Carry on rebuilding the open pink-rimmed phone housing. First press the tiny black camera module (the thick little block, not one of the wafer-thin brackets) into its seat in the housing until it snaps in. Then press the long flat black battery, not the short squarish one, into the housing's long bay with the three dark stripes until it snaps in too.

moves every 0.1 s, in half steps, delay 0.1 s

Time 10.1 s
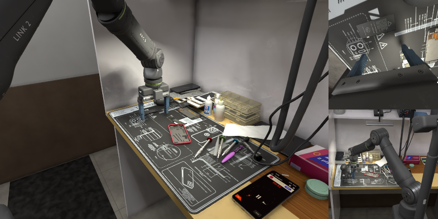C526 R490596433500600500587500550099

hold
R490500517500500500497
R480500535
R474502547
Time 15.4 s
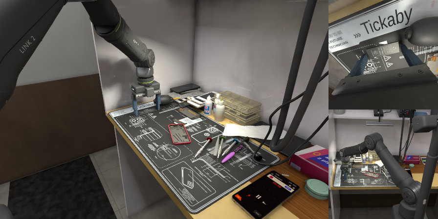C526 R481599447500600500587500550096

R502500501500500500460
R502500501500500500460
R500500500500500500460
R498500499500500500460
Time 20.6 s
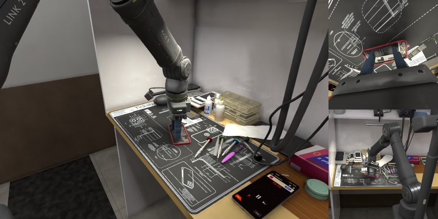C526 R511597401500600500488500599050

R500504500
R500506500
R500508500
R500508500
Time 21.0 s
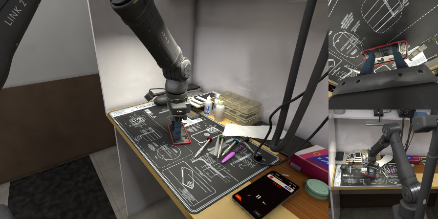C526 R511598401500600500488500599050

R500510500
R500512500
R500516500
R500518500
R500520500
hold
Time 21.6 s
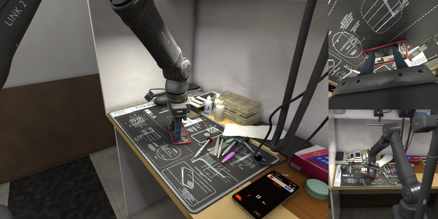C526 R511598401500600500488500599050

hold
R500498500
R499474497
R493444490
R489424486500500500535
R484424477
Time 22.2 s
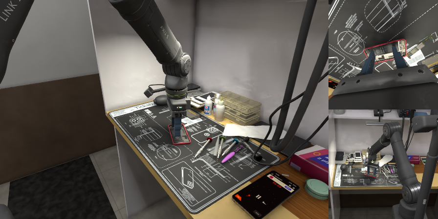C526 R510590399500600500488500599050

R481432474
R483442475
R485452480
R490466484
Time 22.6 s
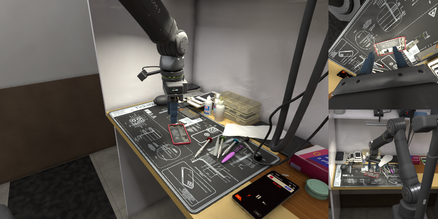C526 R506576394500600500488500599075

R493476490
hold
R498496499
hold
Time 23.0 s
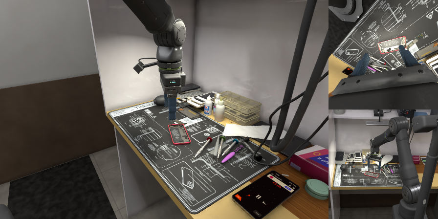C526 R505571392500600500488500599085

hold
hold
hold
hold
hold
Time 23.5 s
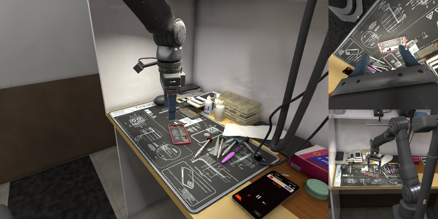C526 R505571392500600500488500599085

hold
hold
hold
hold
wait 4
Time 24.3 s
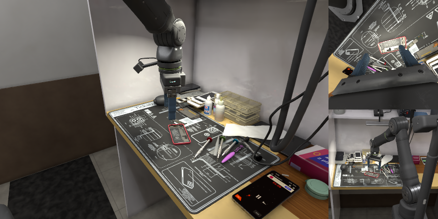C526 R505571392500600500488500599085

done
